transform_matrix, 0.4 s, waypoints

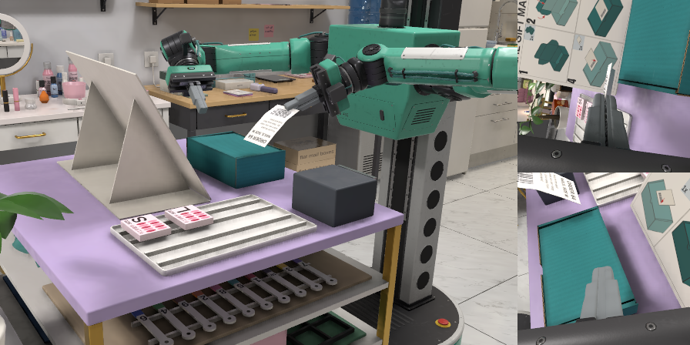R 665 -31 142, 14 79 -59, 98 -18 -1, 0. L 573 190 171, 84 -34 -43, -46 0 -89, 0. Base. Camera 1355 1117 406, -57 -76 -30, -80 59 3
right matrix: 0.114 0.984 0.138 0.665 0.583 -0.179 0.793 -0.031 0.805 -0.010 -0.593 0.142; gripper: 0.000
left matrix: -0.299 -0.461 0.836 0.573 -0.941 -0.002 -0.338 0.190 0.158 -0.887 -0.433 0.171; gripper: 0.000
base: 0.000 0.000 0.000

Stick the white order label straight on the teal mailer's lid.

right matrix: 0.114 0.984 0.138 0.665 0.582 -0.179 0.793 -0.031 0.805 -0.011 -0.593 0.142
left matrix: -0.300 -0.460 0.836 0.593 -0.941 -0.003 -0.339 0.083 0.158 -0.888 -0.431 0.170
